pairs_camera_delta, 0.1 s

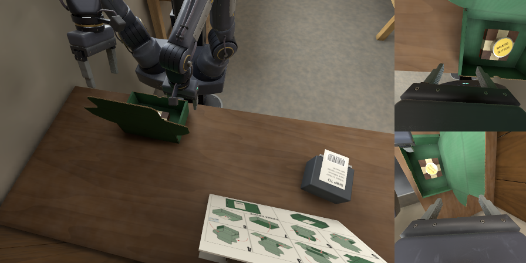R -268 -159 551, -7 76 64, -30 60 -74, 90. L -51 -104 728, 4 42 90, -97 -20 14, 79. Base. Camera 1548, -4 -45 -89

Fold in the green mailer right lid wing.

R: position x=+29 y=+22 z=-23 rotation rx=-0.9 ry=-3.0 rz=-2.5 | L: position x=-1 y=+0 z=+0 rotation rx=+0.1 ry=+0.1 rz=-0.3 | base forward=+0 left=+0 turn_left=+0.0
